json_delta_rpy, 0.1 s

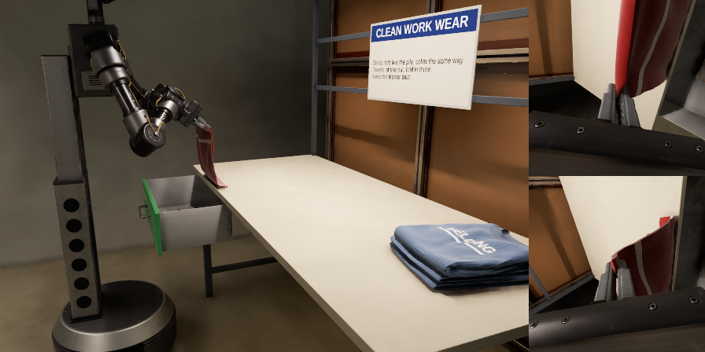R 464 -129 1095, 73 6 -68, -67 -9 -74, 5. L 448 122 1093, 73 -6 -69, -68 7 -73, 6. Base. Camera 158 -1963 1340, 29 93 -24, 95 -30 -1

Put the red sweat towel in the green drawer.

{"right": {"position": {"x": -5.9, "y": 0.1, "z": -8.9}, "rotation": {"roll": -0.3, "pitch": 1.6, "yaw": 0.0}, "grip": 0.00}, "left": {"position": {"x": -5.8, "y": -0.2, "z": -8.4}, "rotation": {"roll": 0.3, "pitch": 1.6, "yaw": 0.2}}}
